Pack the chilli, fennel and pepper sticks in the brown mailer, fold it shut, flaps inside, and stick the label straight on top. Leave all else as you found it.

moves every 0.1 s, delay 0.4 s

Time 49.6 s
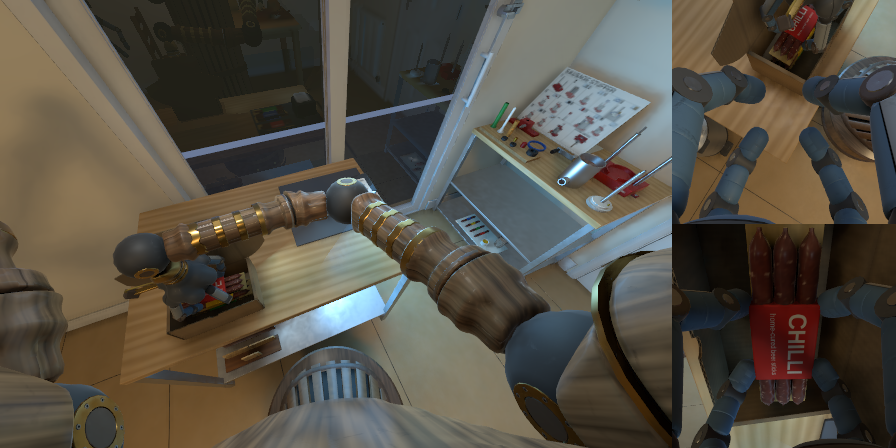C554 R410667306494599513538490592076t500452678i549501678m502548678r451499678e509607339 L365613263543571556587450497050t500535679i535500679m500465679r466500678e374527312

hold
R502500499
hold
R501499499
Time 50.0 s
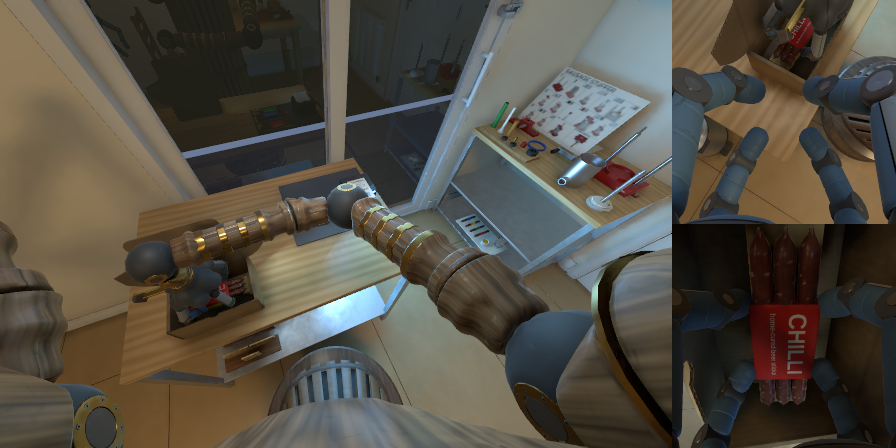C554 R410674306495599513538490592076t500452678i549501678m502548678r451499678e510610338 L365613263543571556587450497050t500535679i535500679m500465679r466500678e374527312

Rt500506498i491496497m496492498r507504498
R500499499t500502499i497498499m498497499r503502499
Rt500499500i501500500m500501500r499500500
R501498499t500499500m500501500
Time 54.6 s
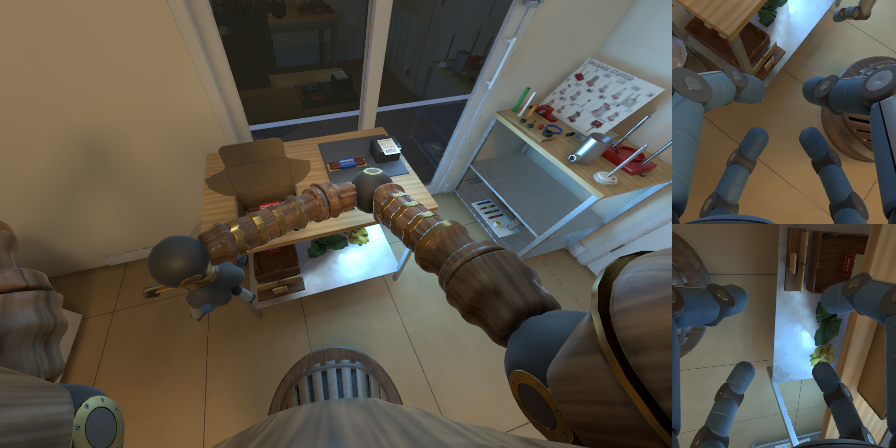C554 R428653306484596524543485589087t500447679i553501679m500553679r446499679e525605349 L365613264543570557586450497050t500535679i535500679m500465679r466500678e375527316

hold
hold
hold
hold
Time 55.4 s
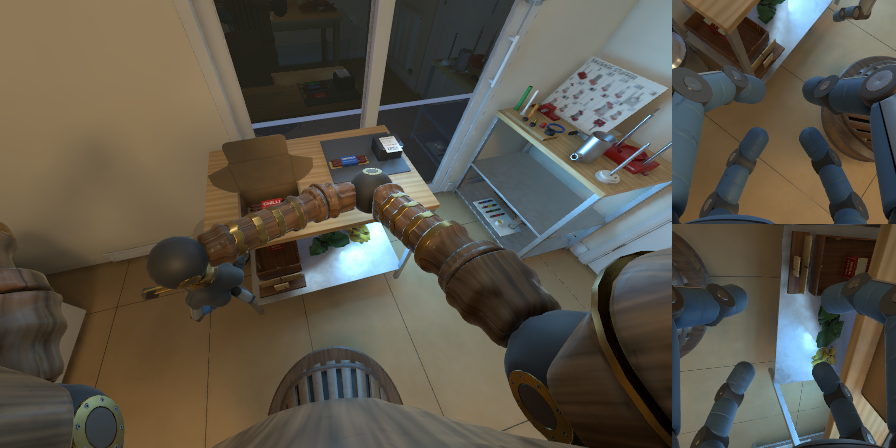C554 R428653305484596524543485589087t500447679i553501679m500553679r446499679e524605347 L365613263543571556587450497050t500535679i535500679m500465679r466500678e374527312

R518493528498500503500t500511500i488500500m500488500r513500500 L503506522502500504500
R524491538497500503500t500510500i489500500m500489500r511500500e547499513 L503509532502501506500
R527491543496500504500t500503499i495500499m500496499r505500498e552499511 L504511538502501507500
R528491545496499504500t500501500i499500500m500499500r502500499e554501508 L504512540503500508500
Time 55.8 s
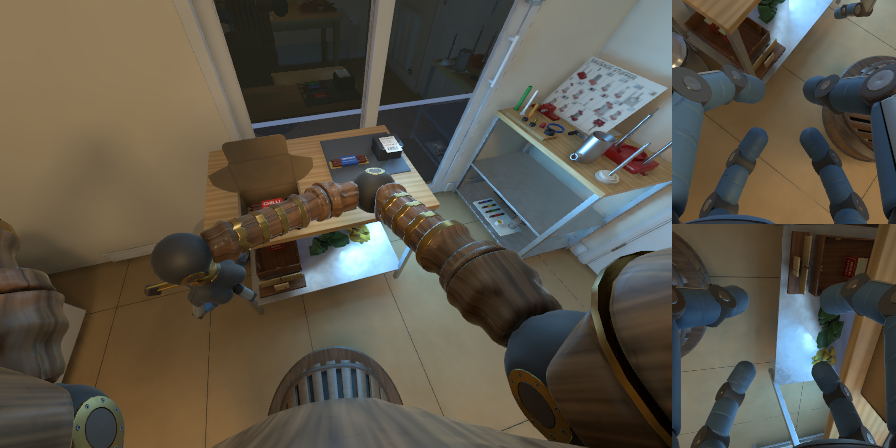C554 R429653307483596523543486589082t500450679i551500679m500551679r449500679e525605347 L365614264542571556587451497053t500536679i536500679m500464679r464500678e375527313

R528490545497499504500t500501500i499500500m500499500r502500500e552502504 L503512540503500508500
R527490545497500504500t500505499i494500498m500493498r507500498e550501501 L503512540503500508500
R527490544496500504500t500499500i500500501m500501500r499500500e548501499 L503512541503500508500
R527491545496500505500t500502499i496500499m500496499r503500499e545503496 L503513541503500508500
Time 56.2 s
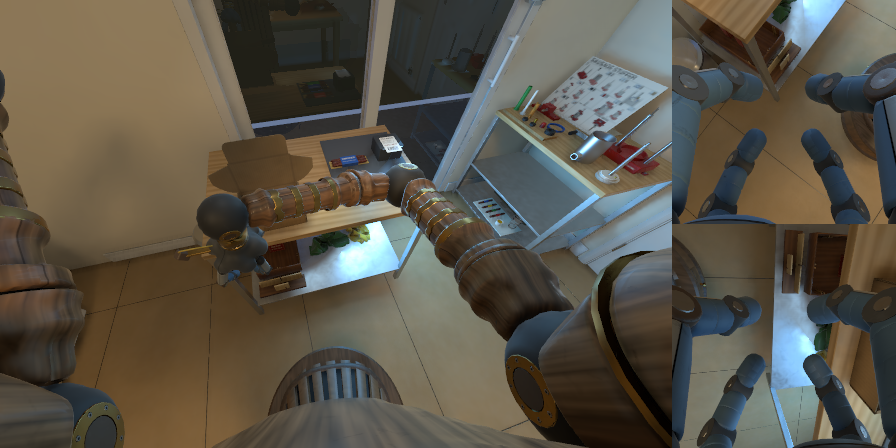C554 R439649324478596518543493590060t500460678i539500678m500540678r461500678e544605351 L366618279537573558591458494056t500538679i538500679m500462679r463500678e385528320

R527490545497500505500t500500501i501500501m500501501r498500501e541502495 L503513541503500508500e538500514
R528490545497500504500t500502500i497500499m500498500r502500500e536500494 L503512541503500508500e537500512
R528490545497500504500t500505499i493500498m500493498r507500498e532500494 L503512541503500508500e537502511
R527491545497500504500t500499501i501500501m500501501r498500501e528500494 L503513541503500508500e537503510
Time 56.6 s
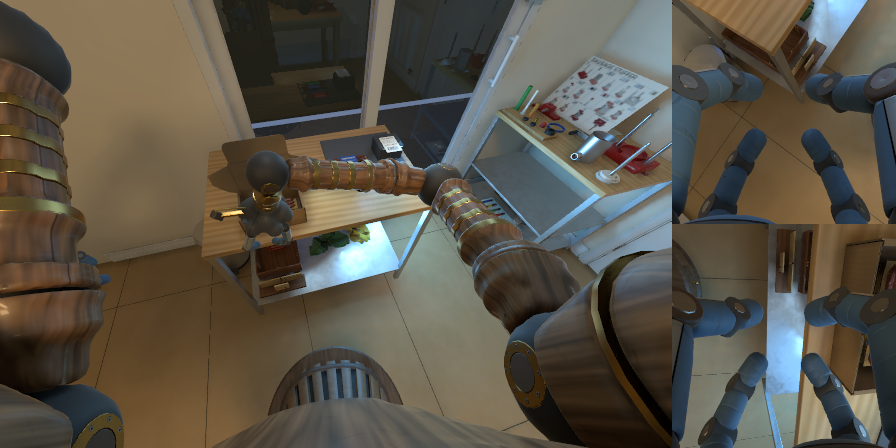C554 R450645344471595512542501591056t500462678i538500678m500538678r464500678e566606352 L366624298529574561595469492056t500538679i538500679m500462679r463500678e400528329

R527490545497500504500t500498501e524499494 L503513541503500509500e536504507
R527490545497500504500r495500502e520498495 L503512541503500509500e536505507
R528490545497500504500e517498496 L503512541503500508500e534507506
R528491545496500504500i501500500e513497497 L503512541503500508500e532507505
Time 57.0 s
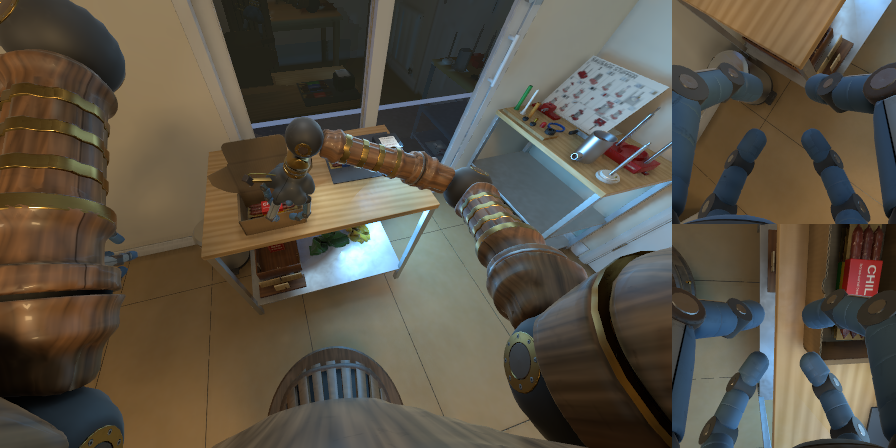C555 R461641365465593507542509590049t500465678i533500677m500533677r467500677e583606350 L366631317521574563598480490056t500538679i538500679m500462679r463500678e416529334

R527491545496500505500e509496498 L503513541503500508500e531508504
R527490545497500505500e506494500 L502513541503500508500e530510504
R526490544497500504500e502492502 L502513541503500509500e529512503
R525491544497500504500e498491504 L502513541503501509500e527512503
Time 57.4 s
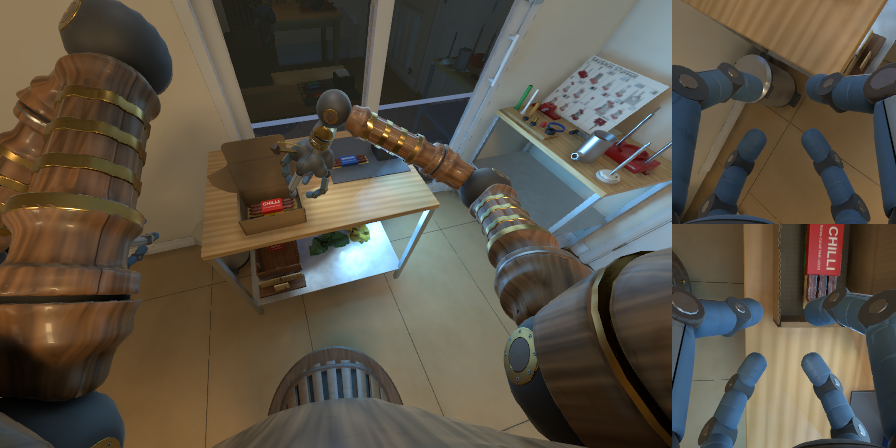C555 R473637385459591501540517590055t500462679i537500679m500537679r463500679e592605347 L367637335513574566599492489056t500538679i538500679m500462679r463500678e430531337

R521493543497500505500e493492506 L502513541503500508500e525514502
R514497540495500506500e486493508 L502513541503500508500e525515503
R501503535493500509500e475496509 L502512539503500508500e521515501
R490508529492500510500 L501511535503500507500e518516502
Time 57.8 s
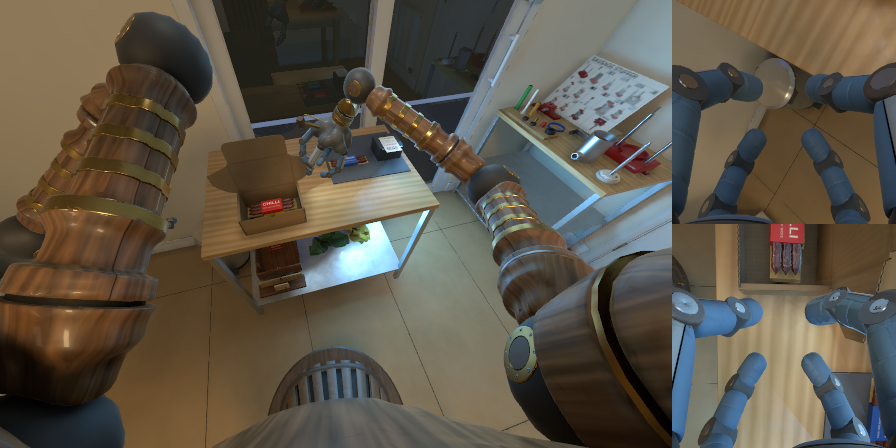C555 R484633405453588495538525589055t500462679i538500679m500537679r462500679e596603347 L367643354505572569599505487056t500538679i538500679m500462679r463500678e442535338

R487509520493500508500 L500509525502500505500e511512501
R490506512496501506500 L500505515502500503500e508508501
R494502504499501503500 L500501505e505507501
Le502504501
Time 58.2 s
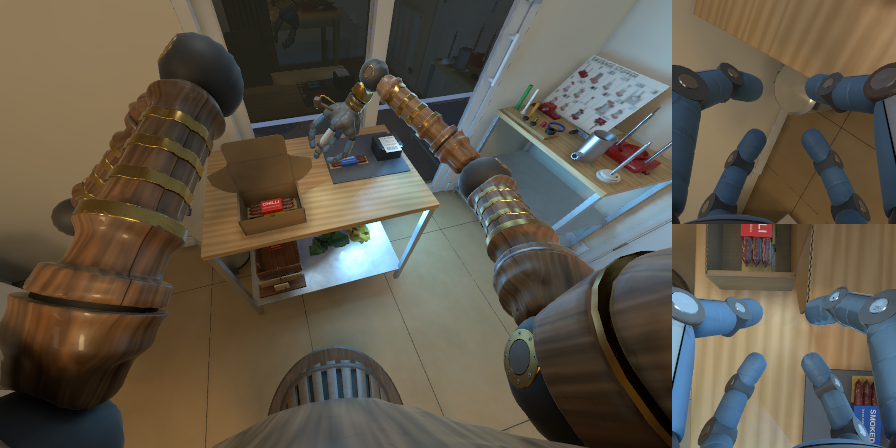C555 R487633422443581486533539586056t500462679i538500679m500537679r462500679e590600350 L368649372498570572598516487056t500538679i538500679m500462679r463500678e452540339

hold
hold
hold
hold
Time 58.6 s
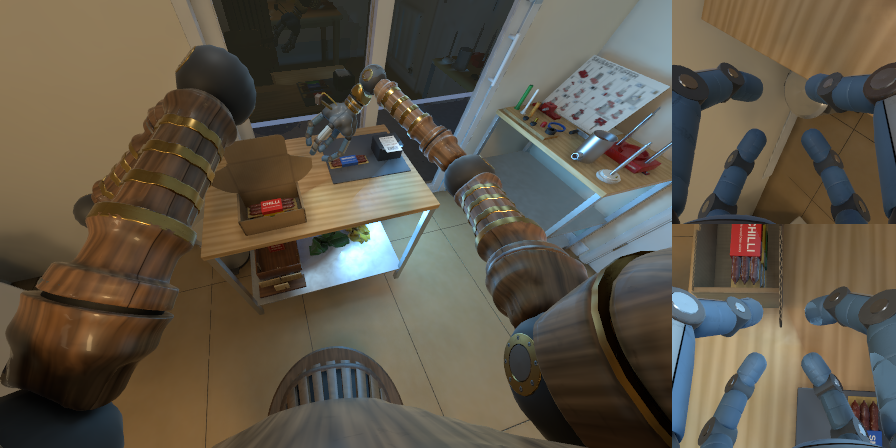C555 R484635427437575481530546583056t500462679i538500679m500537679r462500679e582600352 L368651378496568573597520487056t500538679i538500679m500462679r463500678e456543339

R499499498 L499499499
R498499498 L498499499
hold
hold
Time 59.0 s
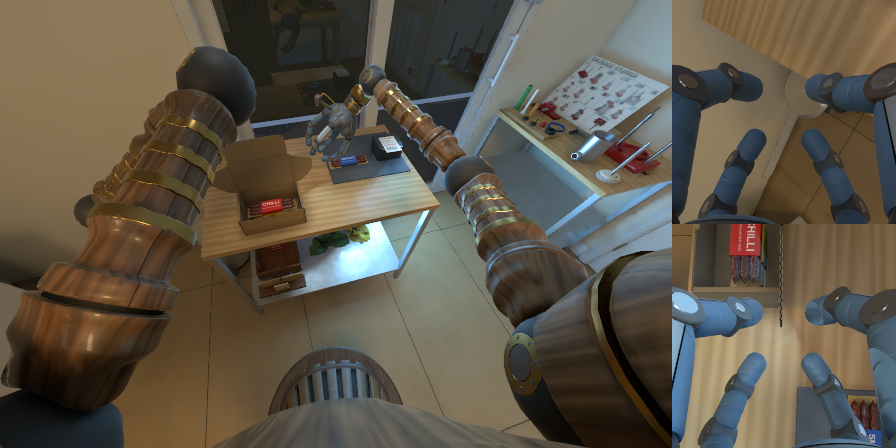C555 R484635427437575482531546583056t500462679i538500679m500537679r462500679e582600352 L368651378496568573597520487056t500538679i538500679m500462679r463500678e456544339

hold
hold
Le509515501
Le517529502
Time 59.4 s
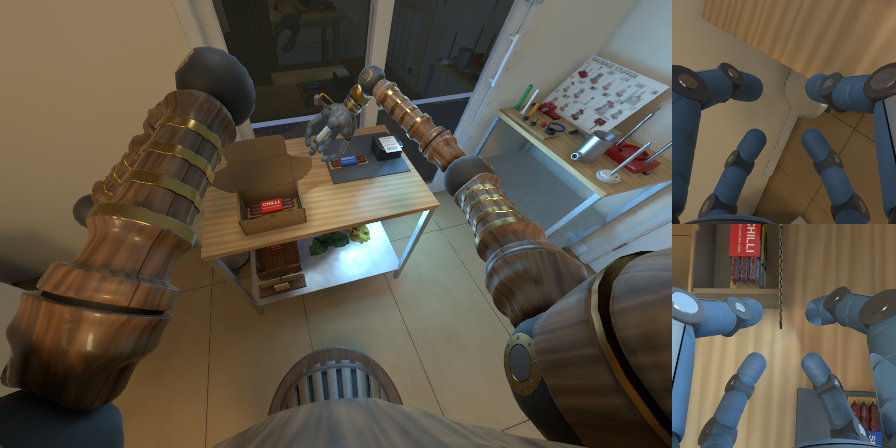C555 R483635427437576482531546583056t500462679i538500679m500537679r462500679e581600352 L367651378496568573597520487056t500538679i538500679m500462679r463500678e455544339

Le519535502
Le517533501
Le516535499
Le515536499
Le514535498
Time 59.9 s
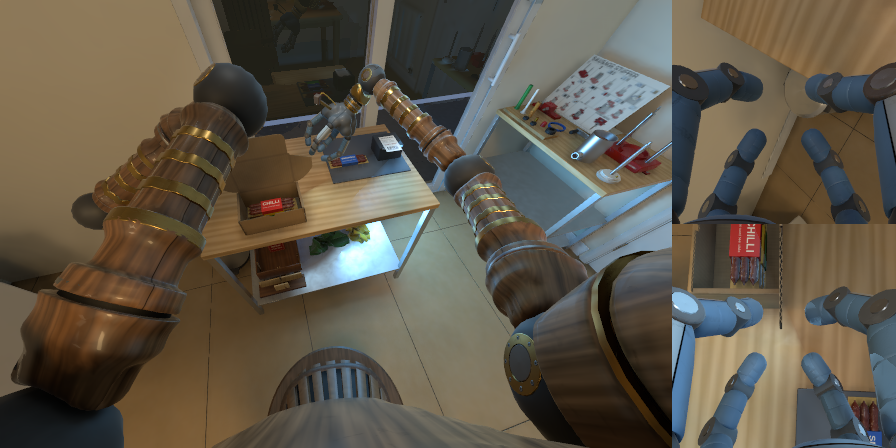C555 R483635427437576482531546583056t500462679i538500679m500537679r462500679e581600352 L367650378496568573597520487056t500538679i538500679m500462679r463500678e459549340

Le512533496
Le512538495
Le510536494
Le508535494
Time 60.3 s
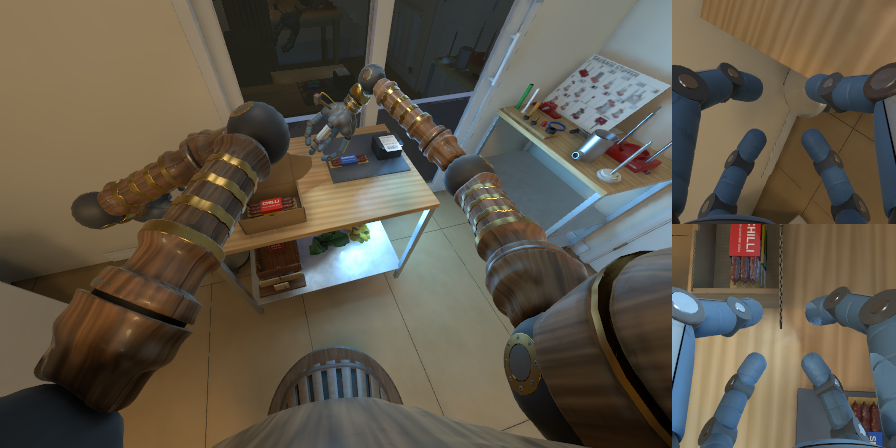C555 R483635427437575482531546583056t500462679i538500679m500537679r462500679e581600352 L367650378496568573597520487056t500538679i538500679m500462679r463500678e466564339

Le507533493
Le506536491
Le504536490
Le503534490
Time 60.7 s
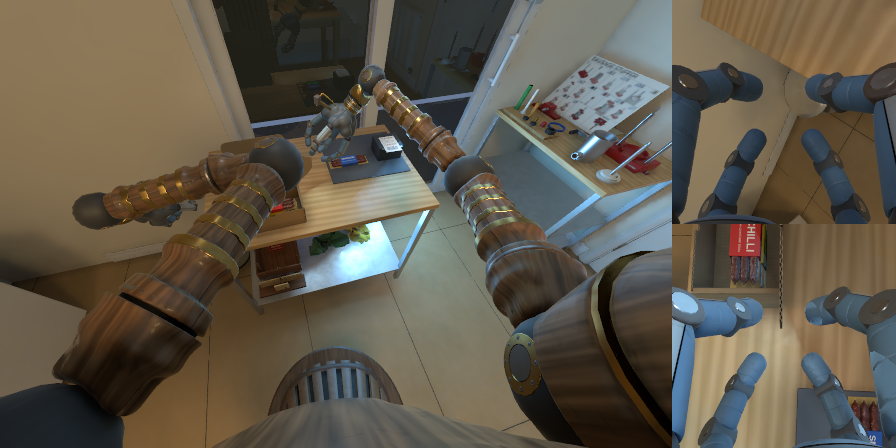C555 R483635427437576482531546583056t500462679i538500679m500537679r462500679e581600352 L367650378496569573597520487056t500538679i538500679m500462679r463500678e471579338

Le502535489
Le500535488
Le499534487
Le498533486
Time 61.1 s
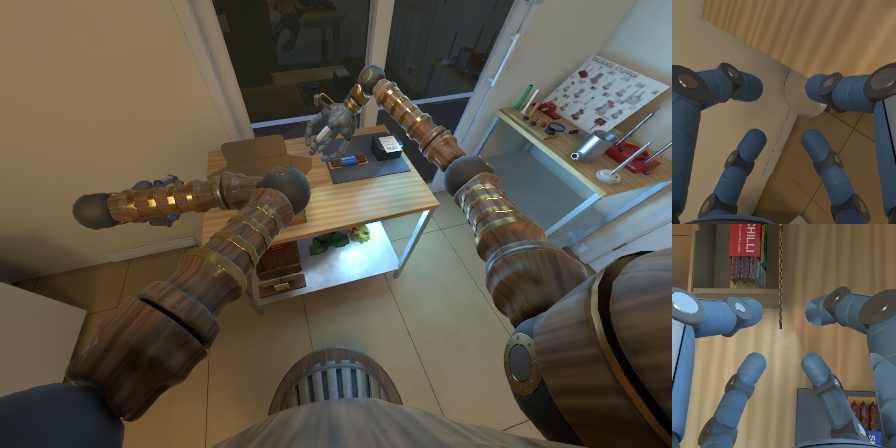C555 R483635427437576482531546583056t500462679i538500679m500537679r462500679e581600352 L367650378496568573597520487056t500538679i538500679m500462679r463500678e474594334

Le497532486
L499500499e495531485
Le494531484
Le493530484
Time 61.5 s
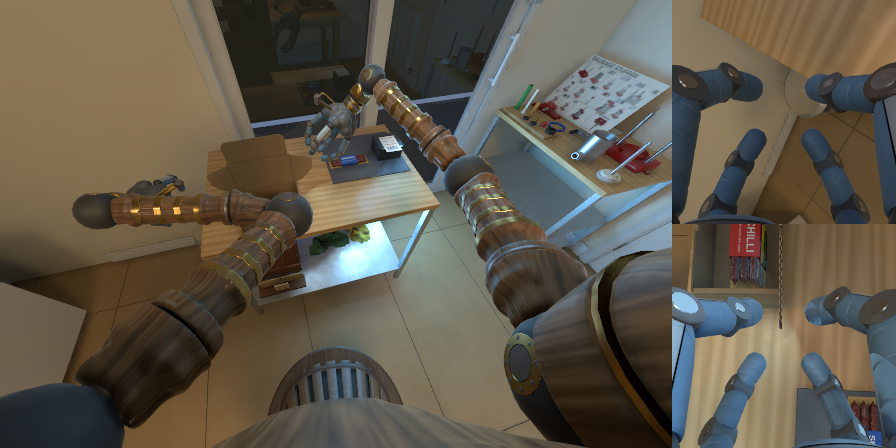C555 R483635427437575482531546583056t500462679i538500679m500537679r462500679e581600352 L367650378496568573597520487056t500538679i538500679m500462679r463500678e474609329

Le492529484
Le491528483
Le490527483
Le489526483
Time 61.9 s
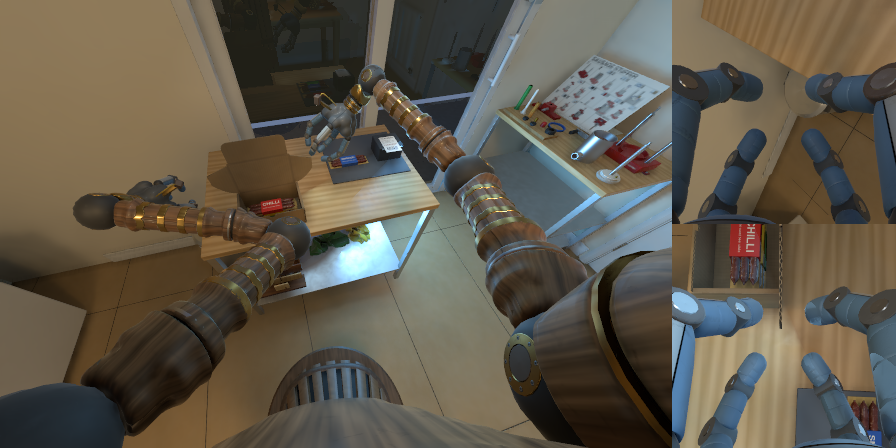C555 R483635427437575482531546583056t500462679i538500679m500537679r462500679e581600352 L367651378496568573597520487056t500538679i538500679m500462679r463500678e472623322

Le488525482
Le491518487
hold
hold
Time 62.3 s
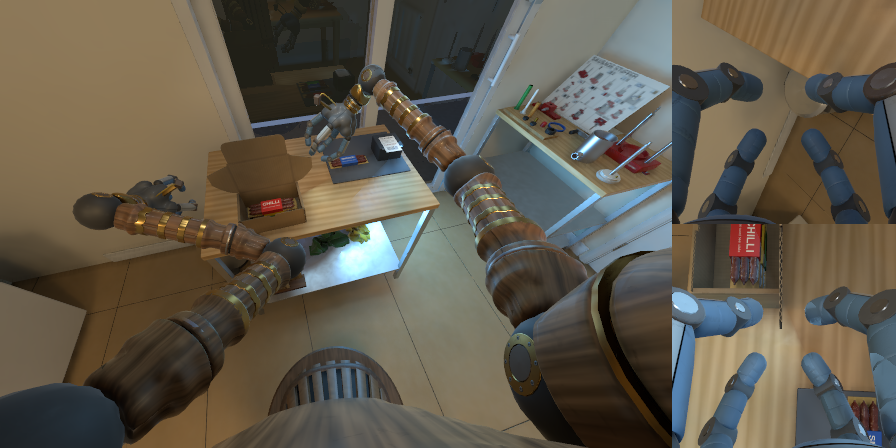C555 R483635427437575482531546583056t500462679i538500679m500537679r462500679e581600352 L367650378495568573597520487056t500538679i538500679m500462679r463500678e468635315

hold
hold
Le495508493
Le488518484
